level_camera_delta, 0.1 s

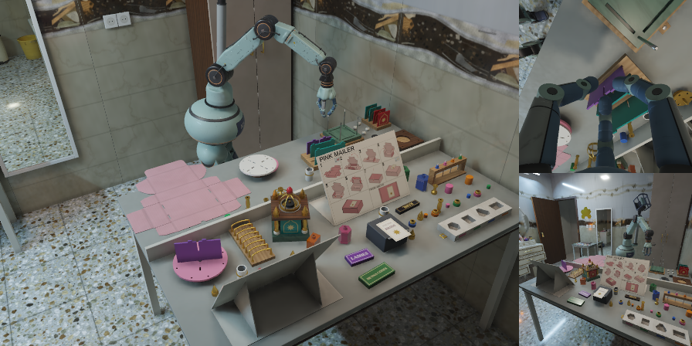R 294 1072 2117, -1 100 1, 61 1 -79, 21, tips 0 -19 147, 16 9 146, -16 9 147. Base. Camera 1271, -2 56 83, 100 4 0

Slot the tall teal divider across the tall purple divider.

R520510439499511500501t500500500i500500501m500500500 B500500500
